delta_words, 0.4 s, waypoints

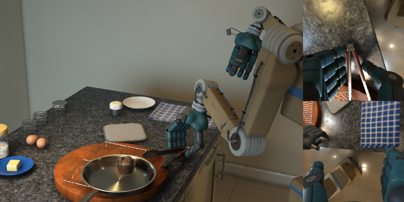R 389 627 2018, -38 91 -18, 28 30 91, 156, tips 0 -96 181, 43 93 184, 14 93 184, -14 93 184, -43 93 184. L 144 865 1725, -30 95 -1, 67 20 -72, 41, tips 0 35 180, 43 -32 183, 14 -32 183, -14 -32 183, -43 -32 183. Camera 908, 1 36 93, 100 -2 0

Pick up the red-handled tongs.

R right 0 tipaway 0 L left 1 down 1 tipaway 0 close 4t500496500i500504500m500504500r500504500l500504500
